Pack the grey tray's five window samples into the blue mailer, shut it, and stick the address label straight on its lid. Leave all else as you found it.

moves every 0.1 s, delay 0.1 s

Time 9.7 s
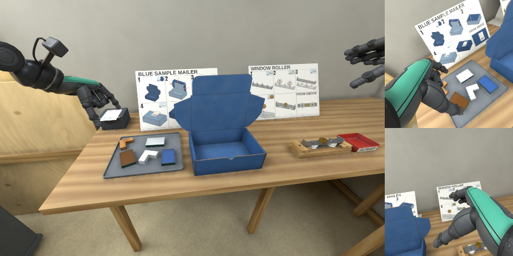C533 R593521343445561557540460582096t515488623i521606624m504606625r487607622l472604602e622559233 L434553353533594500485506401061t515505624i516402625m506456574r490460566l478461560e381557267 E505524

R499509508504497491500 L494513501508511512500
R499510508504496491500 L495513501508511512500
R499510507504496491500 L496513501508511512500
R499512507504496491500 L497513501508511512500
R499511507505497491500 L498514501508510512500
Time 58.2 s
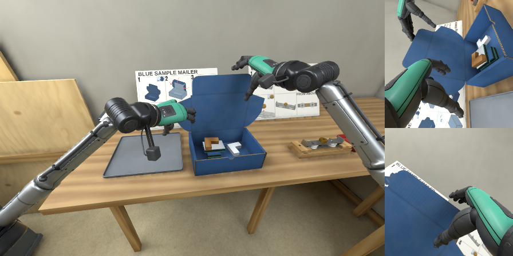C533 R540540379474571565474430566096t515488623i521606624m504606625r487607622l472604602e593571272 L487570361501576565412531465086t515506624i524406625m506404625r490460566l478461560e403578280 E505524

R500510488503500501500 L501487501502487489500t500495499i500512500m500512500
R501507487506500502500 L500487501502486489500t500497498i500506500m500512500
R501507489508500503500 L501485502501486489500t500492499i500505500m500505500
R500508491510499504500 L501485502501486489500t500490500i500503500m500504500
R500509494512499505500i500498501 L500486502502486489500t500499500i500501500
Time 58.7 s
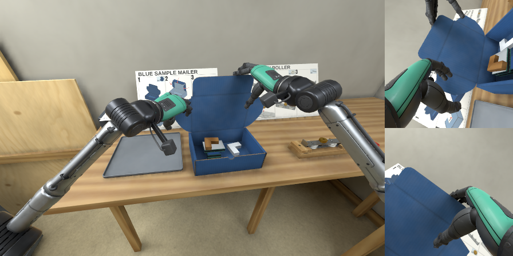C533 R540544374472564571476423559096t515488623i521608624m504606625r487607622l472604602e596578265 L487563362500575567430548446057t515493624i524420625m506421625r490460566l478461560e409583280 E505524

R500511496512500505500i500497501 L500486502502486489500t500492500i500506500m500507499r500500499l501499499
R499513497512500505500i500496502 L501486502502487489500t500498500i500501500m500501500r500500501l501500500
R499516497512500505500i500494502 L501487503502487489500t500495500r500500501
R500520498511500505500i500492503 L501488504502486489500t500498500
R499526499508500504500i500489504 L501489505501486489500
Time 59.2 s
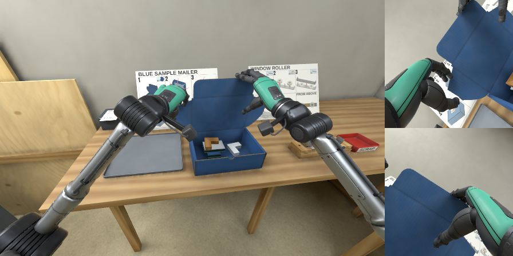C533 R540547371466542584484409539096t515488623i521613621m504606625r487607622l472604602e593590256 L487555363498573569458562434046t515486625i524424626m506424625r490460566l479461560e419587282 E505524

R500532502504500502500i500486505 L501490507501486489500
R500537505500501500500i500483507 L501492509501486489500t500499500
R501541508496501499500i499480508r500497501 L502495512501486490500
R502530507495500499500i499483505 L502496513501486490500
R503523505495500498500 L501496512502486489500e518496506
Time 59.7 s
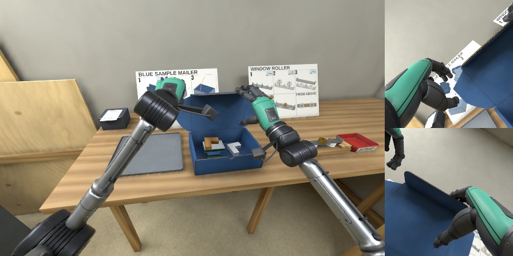C533 R540559370465532588488405529096t515488623i522605624m504607625r488607621l472605602e590596248 L487550367495572569490569428045t515484625i524423626m506423625r490460567l479461560e432589285 E505524

R502519503495500498500i499494501 L501496511502487489500e512492508
R501518505495500498500i499499500 L501498512502487489500e509489510
R501516507i499502499 L502500513501488490500e506487510
R501513507i499504499 L502501511501491493500e504489509
R500509506i499505498 L501500507501494496500e502492506
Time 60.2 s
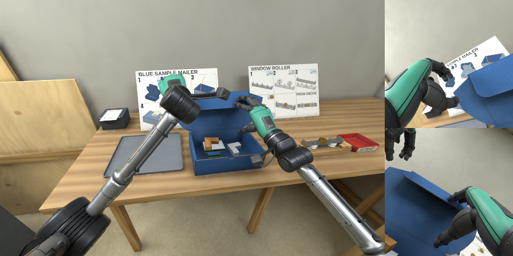C533 R541568372465538586485407535096t515488623i522597627m504607625r487607622l472605602e592595248 L488548373492571570522570432045t515483625i524423626m506423625r490460567l479461560e439585289 E505524

R500506504i498505498 L500500503500497498500e501496503
Ri499504498
Ri499505498
Ri500505498m500498500
Ri500506498
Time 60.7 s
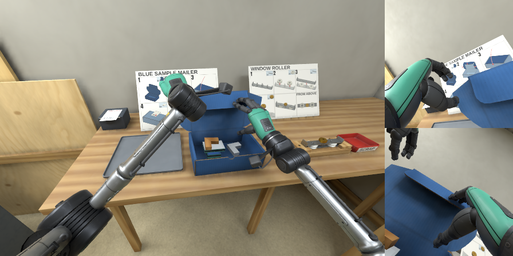C533 R541570373465538586485407535096t515488623i521602625m504608625r487607621l472605602e592595248 L488548375491571570529569434045t515483625i524423626m506423625r490460567l479461560e440582291 E505524

R500500500498500500500t500504501i500499499m500494500r500495500l500497502
R501496497t500509501i500492500m500488500r500490500l500493504
R502489494496501499500t500511501i500488501m500486501r500487500l500491505
R504479490494501498500t500513501m500486501r500487500l500491504
R507470488492502498500t500512500i501500500m500499501r500487500l500490504
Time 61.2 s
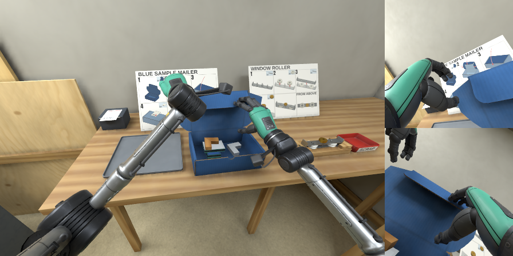C533 R541567371466540585485408537087t515496624i521596626m504600625r488598621l472598606e592595247 L488548375491571570529569433045t515483625i524423626m506423625r490460567l479461560e439582291 E505524

R515467490490504498500t500512500i500505500r500487500l500492502
R524470495489507500500t500511500r500500501l500492501
R531476501489510502500t499500500i500499500m500499500r500504500l500499500
R533482508489512503500t500504500i500493501m500495500r500505500l500506499
R531484517489513503500t500505500r500501500l500506499
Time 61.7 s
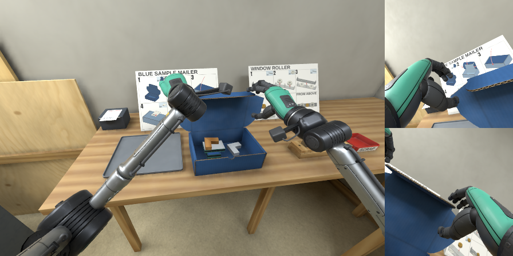C533 R551553367475556579489417555071t515512625i521598626m504598626r488589622l472586609e596591250 L488548375491571570529569433045t515483625i524423626m506423625r490460567l479461560e439582291 E505524

R525487526490513503500t500498500i500502500m500500499l500501500
R517492531491513503500t500501500i500499499m500497500r500494500l500490501
R509497531492512502500t500502500i500493499m500491500r500488500l500488501
R502500524494509501500t500502500m500488500r500488500l500495500
R497502515496505501500t500502500i500490500m500488500r500495500l500497500
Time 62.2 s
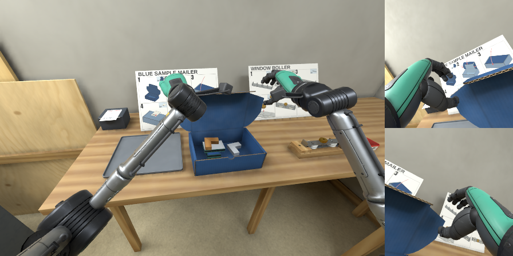C533 R564548380489569572508429569063t515513625i521591626m504591625r488585622l472582610e589585265 L488548375491571570529569433045t515483625i524423626m506423625r490460567l479461560e439582290 E505524

R498501507i500497500m500497500r500502500l500503500
R499500502500501500500t501517497i500493499m500498499r500502500l500501500
Rt500501500i500498500m500497500r500498500l500498500
Rt500499500i500495500m500495500
Rt499497501i500495500r500495500l500496500 Lt500496500i500504500m500504500
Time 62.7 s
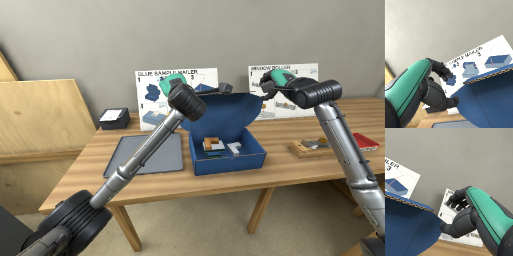C533 R564549384491571570512431572042t516524624i521580625m504581625r488580622l472582609e585583269 L488548375491571570529569433045t515483625i524423626m506423625r490460567l479461560e439582290 E505524

R500502500t500503500m500495500r500495500l500496500 L500502501t500495500i500505500m500505500e496499501
R500506501i500495500m500495500r500495500l500496500 L499506502t500495500i500505500m500505500e493498501
R499510503t500504500i500495500m500495500r500495500l500496500 L498510503t500495500i500505500m500505500e493501498
R499513504t500503500m500495500r500495500l500496500 L498513503t500496500i500505500m500505500
R499515505t500504500i500495500m500495500r500495500l500496500 L498515503t500496500i500506500m500505500
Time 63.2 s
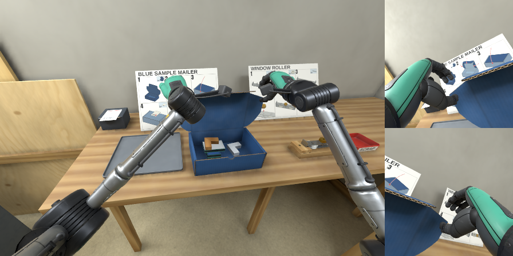C533 R563551385491571570512431571036t515522624i521573625m504573625r488572622l473575609e585584268 L487551376491571570529569434033t515478625i524429626m506429625r490460567l479461560e437582290 E505524

R500515505t500504500i500496500m500495500r500495500l500496500 L498515504t500495500i500506500m500505500
R500513504t500504500i500495500m500495500r500494500l500496500 L499513504t500495500i500506500m500505500
R499511503t500504500i500495500m500495500r500495500l500495500 L499511503t500495500i500506500m500505500
R499507502t500504500i500495500m500495500r500494500l500495500 L499507501t500495500i500506500m500505500
R500503501t500504500i500495500m500495500r500494500l500494500 L499504500t499495500i500506500m500505500
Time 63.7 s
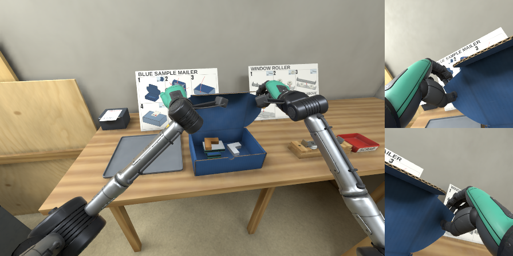C533 R563559387491571570512431571023t515528624i521566625m504565625r488564622l473569609e584587267 L487558378491571570529569433018t516471625i524438626m506437625r490460567l479461560e436585288 E505524

R500501500t500504500i500495500m500495500r500494500l500494500 Lt499495500i500506500m500505500
Rt499500500i500495500m500495500r500494500l500494500 Lt499500500i500501500m500505500
Ri500495500m500495500r500494500l500494500 Li499501499m500505500
Rm500495500r500494500l500494500 Lt500500499m500506499
Rt500499500i501500500m500495500l500494500 Lt500496499i500505499m500501499r500500499
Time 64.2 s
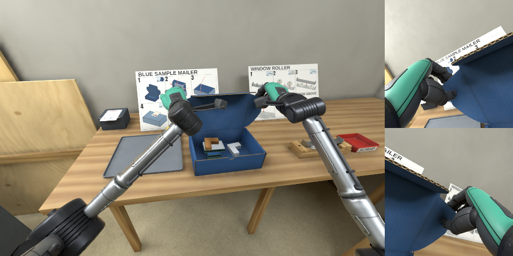C533 R563560387491571570512431571013t515531625i521559626m504558625r488555622l473560610e584587267 L486559378491571570529569434011t515468625i524441626m506444626r490460567l479461560e435586288 E505524

Ri500501500m500495500l500495500 Lt501491498i500506499m500502498r500500498l500499499
Rt501506499i500496499m500500499 Lt501487497i499507498m500503498r500500497l500500497
Rt501511497i499494498m500500498 Lt501486496i498508497m500505497r500500497l501500497
Rt501514496i500493498m500499498 Lr500500497l501500497
Rm500497498 L500500501500500500500r500500497l501499497
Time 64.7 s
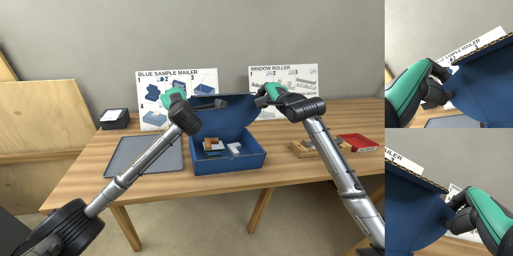C533 R563560387491571570512431572009t515531624i521557625m504555625r488551622l473553610e584587267 L486559378491571570529569433007t515466624i524443626m507445625r490460564l479461557e435586288 E505524

Rt501511497r500498499 Lr500500497
R500499500500500500500t501509498m500496499
Li499505499r500499497l500500498
hold
L500500499501499499500
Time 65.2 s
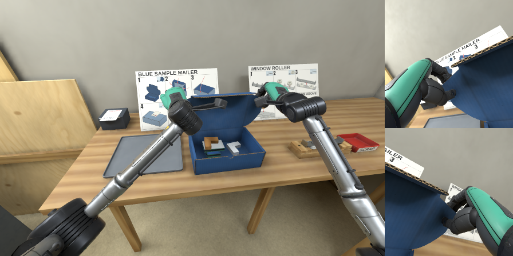C533 R563560387491571569512432572006t515534624i521556625m504554625r487550622l473553610e584587267 L487559378492572569529568433006t515466624i524445625m507446625r490460560l479460554e436586288 E505524

R500500499500502502500e500502499 L500500498501498497500r500499498l500499498
R500500496500505506500e496505498 L501500497502496495500
R500501494500507510500e489510497 L501500495503493491500e507502499
R500501493500509513500t502511497i499495499m500495498r500498500l500498500 L502501493503491488500t503488496r499499499l500499499e505498502
R499502491500510514500 L503501492503490486500e506497503
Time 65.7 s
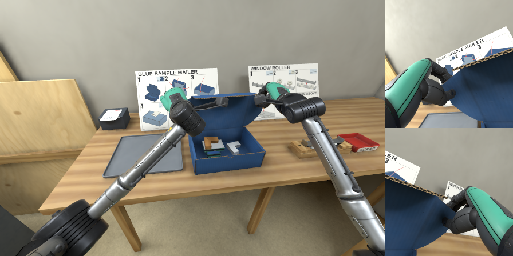C533 R563560386490571570522433571006t514534624i521555625m504554625r487550622l473553610e582589266 L487559376493571570539567437005t513466624i524445625m507445625r490458557l479459551e438586287 E505524

R498501491499511515500 L503500492504489485500e512500500
R497501491499511516500 L505500492504489485500t506490498m499507497r500499499e517503498
R495501491499510517500t504509498m501494497r501496498e487506499 L506500492503490484500
R493501491499509517500e494504499 L508499492503491483500
R492501492499508517500e497501500 L509499493503491483500t508493498m499509496
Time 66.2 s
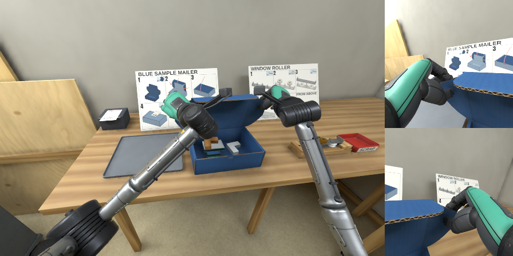C533 R563560381484568572553445564003t513537623i521554625m504555626r486552623l473551610e573594265 L488560372499568573567555451002t512462623i523446625m507444626r490457556l478458551e444587287 E505524

R490501492499508518500t504507498m500492496r501497499e496501501 L510500494503491484500
R488501493498508518500e497499502 L512500494503492483500m499510494
R487501493498507518500t501505498e496499503 L513501495503493483500e517498499
R486501494498506518500i500494498m500494497e497498503 L514501497503494483500t503496499m499509495e510494504
R484501496499505517500t499505499i500492498m500495498r501497499l500499500e498498504 L517501499503495483500i499505498m499508497e508491506
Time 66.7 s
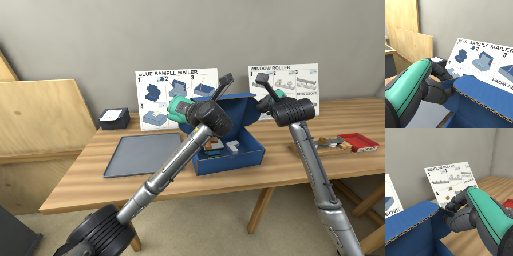C533 R559560377475563573577467555000t517540623i521555625m504552625r487549621l473551610e571594266 L493560369507563577588532465000t517460623i523446625m506446624r490457556l478458551e454588286 E505524

R483501498499503516500i500492497r500499499e498497503 L518501501503496485500t501496499m499506498e508491505
R484501499499501512500i499491497m500498500e498498503 L517501503503498489500t500496499e507493504
R487502500499500507500t497506498i499492497e499498502 L514501503502500493500i499507497m500502499e505495503
R490502500500499504500e500499501 L509500502t498495498i499507498
L507500501500502499500
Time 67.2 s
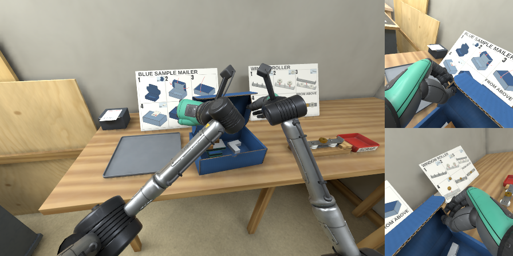C533 R552560376465557575586487549002t518537624i520558627m504550624r487548620l473550610e571593267 L500560369515556582596513474001t519461624i524442626m506448624r490457556l478458551e456584288 E505524

Rt495507497 Lt497495498
Lt497496499
R495502499 L505500499
R496504496501497500500t494507498i500488496 L505502496501503500500e495502500
R497507490503496500500 L505505490503504501500e490505498
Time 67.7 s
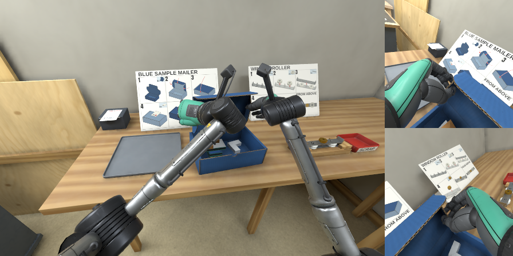C533 R552560375465556575587488549003t518537624i520559627m504552625r487548621l473550610e571593267 L501560369516556582596512474002t518460623i524441627m506446624r490457556l478458551e457584288 E505524

R498512483505495500500 L506510483505505501500t497496499e487512493
R499515478507494501500 L506514478507505502500e484517488
R501518477510493501500 L505518477510507502500e479521485
R502520479513491501500 L503520478512508502500e473521483
R502521481514491501500 L501523479514508503500t498496498i498510496
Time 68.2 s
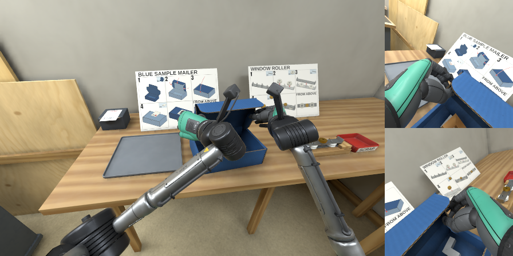C533 R553565367460546579584483552005t515536624i521561627m504551625r487548621l473550610e575601253 L501564360520545587594517470002t516461624i525441627m506446625r490457556l478458551e448591284 E505524

R503521483515491502500m500498499 L499523481515508502500i498512496
R504521486515491503500 L497523484514508501500i498510497
R505519489513492503500 L497521488512507501500t498493498i498509497m500503499
R503514493510494502500 L497517492509506501500
R501509496506496501500t501508497i499486495 L498512495505505501500
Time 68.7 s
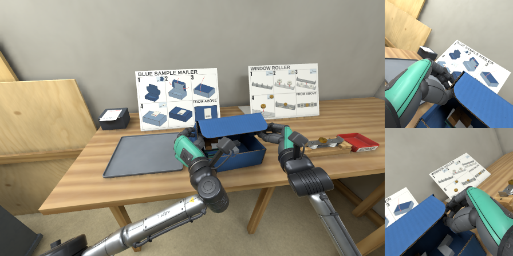C533 R557575358448523583578472556003t512536624i521558627m504551625r487548621l473550610e579608230 L500574351530522593589528465005t517465624i525442627m506447624r490457556l478458551e433598275 E505524

R499505499503497501500 L498508497502503501500
Lt496490497m500502499
Rt502509498i500490496m501499500 L500503500
hold
Rt501506499i500494498
R498500501t500501500i499499500m499500500
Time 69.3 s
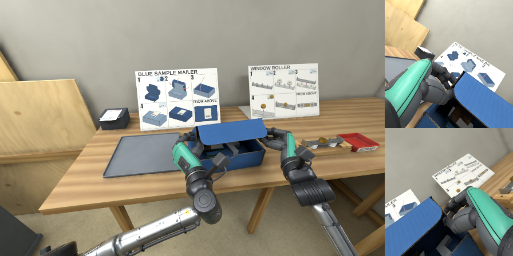C533 R557577357445517582576470557002t513536624i521555626m505551625r487548621l473550610e579608227 L500576350532516593588530464006t517465625i525441626m506446624r490457556l478458551e429599273 E505524

Rt499499499i499501500r500501500l500501500
R499500501t499498500i500501500m499502500r500502500l500502500
R499499500i500502500m500503500r500503500l500503500 Lt495490496i498510496
R501499498t500498500i500503500m500503500r500503500l500503500
R503500495t501494500i500508500m500510500r500508500l500508500
R506500488500500499500t502489500i500513499m500515500r500513500l499516500
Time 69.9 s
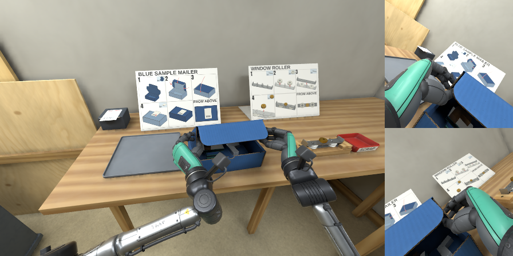C533 R558577357445517582576470558008t512533624i520558626m504553625r487551620l473553610e580608226 L500576350532517593588530464005t517464624i525442626m506447624r490457556l478458551e429599273 E505524

R509499481500499498500t502484500i501515499m500519500r500517501l500517500
R510497478500498495500i501512500m500514501r500519501l500514500
R509494479501497491500t501494500m500509500r500514501l500511500
R506490484501495487500l500508500
R504486488501494485500
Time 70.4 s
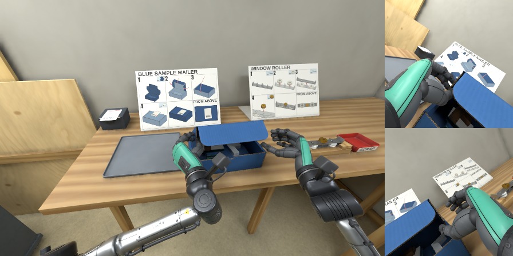C533 R562576347444521580572464559043t514517624i521576626m503575625r487574621l473574610e588605217 L500576350533517593588530464004t516464624i525442626m506447624r490457556l478458551e429599273 E505524

R502485491501494484500e540469496
R501485492501494483500
R498485493501494483500
R495485494501494483500
R491483495502494483500
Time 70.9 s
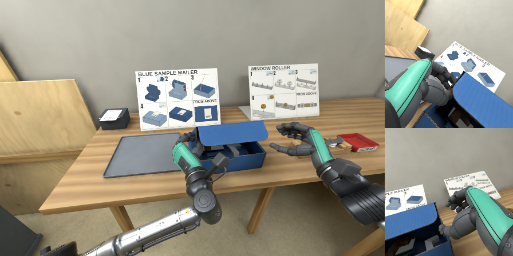C533 R563569342445537574550444566044t515517625i521576626m503576625r487576622l473579610e607588214 L500576350533517593588530464004t516464624i525442626m506447624r490457556l478458551e429599273 E505524

R488483497502494483500 Lt495492498m500501500
R485483499501493483500
R483483499501493483500
R482484500501494483500
R480487501501494484500
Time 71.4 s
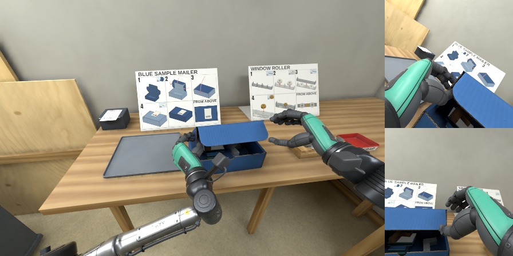C533 R556561340450553569522431569044t515517625i521576626m503576625r487576622l473579610e620569220 L500576350533517593588530464005t516465624i525442626m506447624r490457556l478458551e429599273 E505524

R477490503501494484500
R474493505501494483500
R470496507501494483500
R467499509501494484500
R468503511501494484500
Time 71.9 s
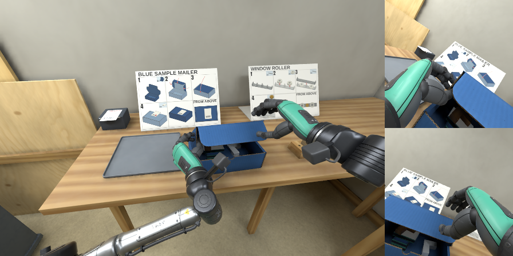C533 R544557342462566565491428568044t515517625i521576626m503576625r487576622l473579610e621561234 L500576350532517593588530464005t516465624i525442626m506447624r490457556l478458551e429599273 E505524

R471506512501495486500
R478510512500496490500
R486512511499498494500
R494510509498499497500 Li497510497m500500501
R498507506t501501500
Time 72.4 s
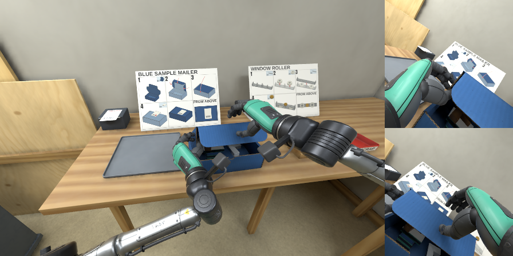C533 R531562348472573562470432567044t514517625i521576626m503576625r487576622l473579610e614566249 L500576350533517593588530464005t516465624i525442626m506447624r490457556l478458551e429599273 E505524

R500504503
hold
hold
R499502501500501500500 Li499509497m500501499
R499503500 L499502500t499496499i500504499
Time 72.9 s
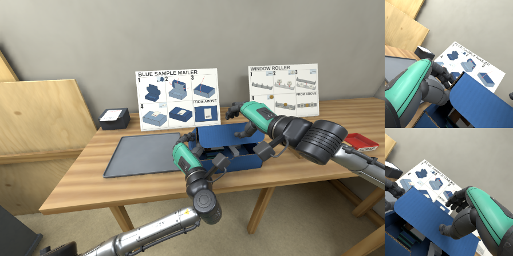C533 R530563349473575561469433568044t515517624i521576626m503576625r487576622l473579610e614567250 L500576350533517593588530464005t514465624i524442626m506446625r490457556l478458551e429599273 E505524

R499505499500502501500 Lt500501500i500499500m500499500
R499505498500503501500
R498505498t502499500 L499501498t499501500i499498500m500497501
R499504499501502500500 L498501495t499502500i499498500m500497501
Rt502498500 L497501488t499503500i500496500m500495500e494500498
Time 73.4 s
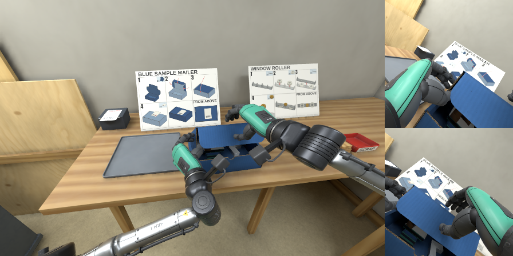C533 R530565348475575562471433569042t515519624i521576626m503576625r487576622l473579610e613568250 L500577349533517593588531463010t515467625i524440626m506445625r490457556l478458551e428599272 E505524

R499502500 L497500481t500510499i500491499m500488499r500502504l500501504
R499504501499500500500t500498500 L494499479t500516499i500487499m500484500r500501504l500501503
R499508503498500500500 L490499481t500522498i500484499m500481500r500502507l501502506
R499513506497500499500e498499504 L485498488t500517500i500485500m500483500l500500503
R499518508496500498500 L480496495t500507500r500500504l500500503
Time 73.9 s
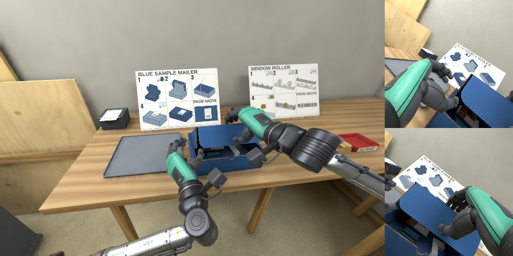C533 R529568349476576561472435570044t516517624i521577626m503576625r487576622l473579610e612569250 L496577340534518593587531462048t515488624i524424625m506425625r490459562l478460556e424600269 E505524

R499522507496500498500t499499500 L478495500t500500501r500500502l500500502
R499523505497500499500 L477495501r500500502e477493496
R499522501t498500501i500498499 L477495501t500498500e477491496
R501521499 L479495500r500500502l501500501e480492495
R501517498t499504500i500497499r500496500l500497500 L484497500e485494496
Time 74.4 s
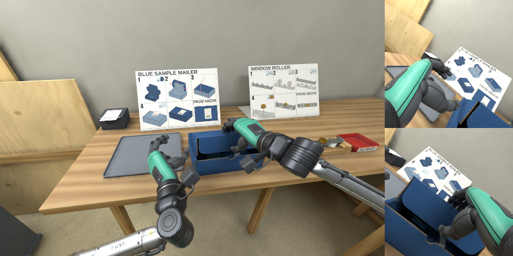C533 R529579350477579557470439573047t516515625i521577625m503576625r487576622l473579610e611571251 L484574339534518593587531462058t515490624i524417625m506417625r490459565l478460558e412597266 E505524

R501512499t500510499i500496500m501498500r500495500l500495500 L490498501
R501506500 Ll500501501
R501503501500500500500t500508499 L499500501
hold
hold
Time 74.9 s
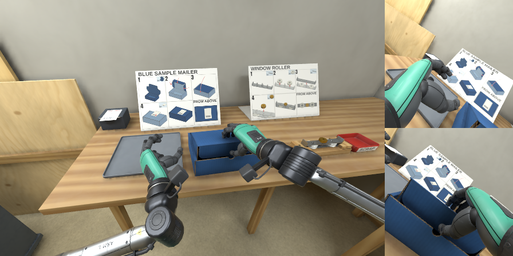C533 R529582349477579557470438573044t516517625i521577625m504576625r487572622l473574610e611573249 L480573340534517593587531462057t515489624i524417625m506417625r490459566l478461560e408595265 E505524

R501501501498500499500t500503500i500497500m500499500 L496500503499501502500
R503500501496500498500t500501500i500499500 L492499505499502504500
R506498501492500497500t500499500i500501500m500501500r500501500l500501500 L487499509498503508500
R508497500490500496500t499499500i500501500m500502500r500502500l500502500 L483499512496504512500
R508498499490500496500t499499500i500502500m500502500r500503500l500503500 L479499514496504514500
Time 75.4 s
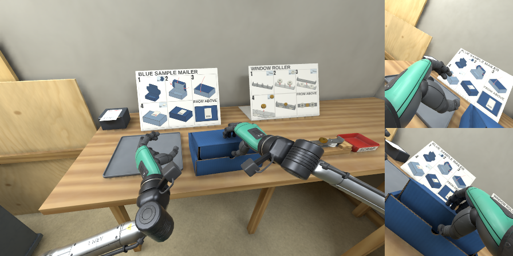C533 R531582349479584550468445578048t517515625i522579625m504577625r487573622l473574610e612571250 L476573342535523591583537459057t515489624i524417625m506417625r490459566l478461560e403592264 E505524

R507499497492500496500t499499500i500502500m500502500r500503500l500503500 L478499515496504514500
R505503495495500497500t499495500i500504500m500505500r500507500l500507500 L479498515495505514500
R504506494t499489500i499510500m500510500r500514500l500513499 L479498514495505514500e474470496
R503510493500500500500i499511499m500511499r500514500l500513499 L478498514496505515500
R502514493502500501500i498509499m500510499 L478498515496505515500
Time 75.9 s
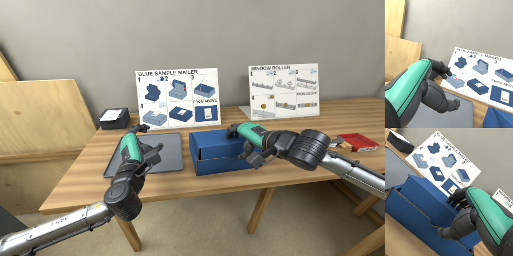C533 R534583346483589542466455582067t516507625i522589626m504588625r487585622l473586609e613566251 L464573350534539585567554448057t515489624i524417625m506417625r490459566l478461560e389579262 E505524

R502518493504500502500 L478499515495504514500
R501519494504500502500l500501500 L478499515495504514500
R501519495504500502500i500499501m499499501 L479498515496505514500
R500517496504500502500i500497501m499497501 L479499515496505514500
R500514498i500495501m500496501 L478498515496505515500
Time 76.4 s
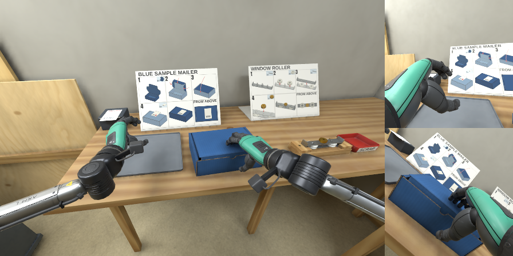C533 R535592343481585549467448579079t515503625i520597625m504597625r487592622l473592608e615570244 L452573358529555579545564438057t515489624i524417625m506417625r490459566l478461560e379565258 E505524

R500509499501500501500i500495500m500494500r500499500 L477498515496505515500
R500502499i501495500m500494500 L475498516496505514500
R500496498500500500500i501495501m500492500 L473499518495504514500
R501485498i501495501m501491500 L470499521496504513500
R503474499500499500500i500496501 L467499523497504511500
